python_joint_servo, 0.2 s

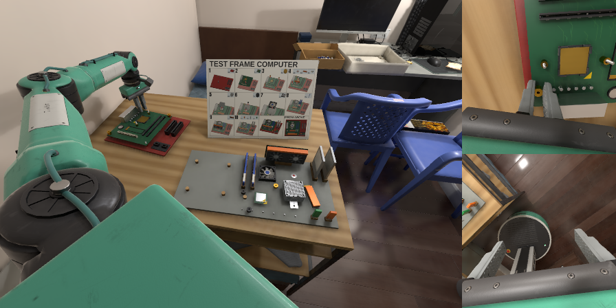R joints 113 56 -91 124 -70 97 -111, 442 -235 284, 0 0 -100, 0 -100 0, 110. L joints 74 79 -86 44 96 -80 -117, 451 866 45, -1 0 -100, -99 -14 1, 13. Torso joints 607. Base. Head 40 47. Camera 115 53 577, 52 44 -73, 64 -77 0
right.servo_j([1.965, 0.983, -1.590, 2.168, -1.214, 1.700, -1.936])
right.gripper.move(0.110)
left.servo_j([1.292, 1.377, -1.506, 0.777, 1.682, -1.388, -2.043])
left.gripper.move(0.013)
torso.move(0.607)
base.move(0.000, 0.000, 0.000)
head.move(0.697, 0.822)

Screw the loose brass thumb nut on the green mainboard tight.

left.servo_j([1.290, 1.382, -1.504, 0.786, 1.680, -1.381, -1.999])
left.gripper.move(0.023)
